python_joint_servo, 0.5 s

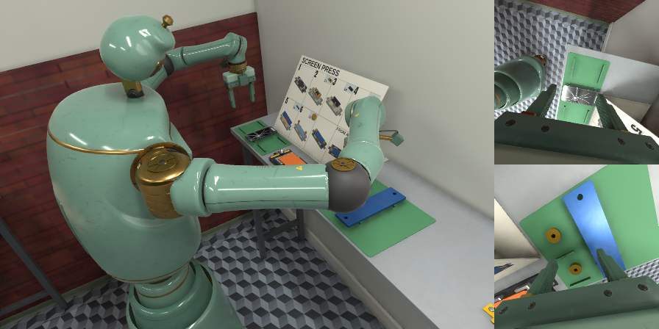R joints 101 40 -92 86 -123 105 28, 571 -233 63, 0 2 -100, -26 -96 -2, 71. L joints 105 61 -84 104 136 -122 -5, 498 326 137, 0 0 -100, 100 -1 0, 71. Torso joints 249. Base. Camera 54 -760 646, 30 77 -57, 89 -44 -13
right.servo_j([1.761, 0.705, -1.601, 1.503, -2.148, 1.840, 0.484])
right.gripper.move(0.071)
left.servo_j([1.832, 1.059, -1.459, 1.807, 2.369, -2.132, -0.095])
left.gripper.move(0.071)
torso.move(0.249)
base.move(0.000, 0.000, 0.000)

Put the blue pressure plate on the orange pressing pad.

right.servo_j([1.740, 0.758, -1.649, 1.418, -2.116, 1.754, 0.110])
